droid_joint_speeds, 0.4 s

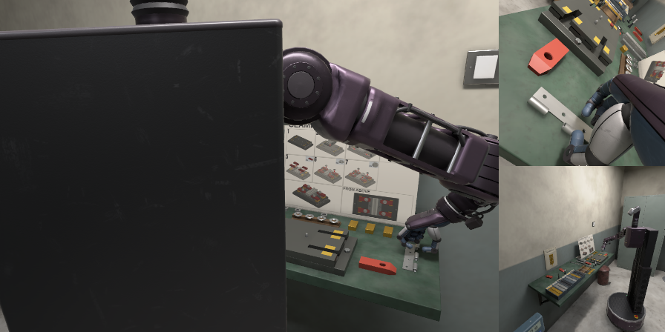R joints -10 66 -3 54 118 -73 -108, 298 -505 21, 2 3 -100, 52 85 4, 11, tips 14 23 89, 15 56 90, 6 37 62, -8 34 55, -18 33 50. Torso joints 781. Base. Camera -365 -89 469, 96 -2 -29, -4 -100 -5

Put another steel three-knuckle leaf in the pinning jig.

[0.18, -0.11, -0.11, -0.19, -0.08, -0.03, -0.11, 0.86, 0.001, -0.002, 0.003, -0.001, 0.005, 0.003, 0.000, 0.000, 0.000, 0.000, 0.000, 0.000, -0.001, -0.001, 0.002, 0.001, 0.000, 0.000, 0.000]
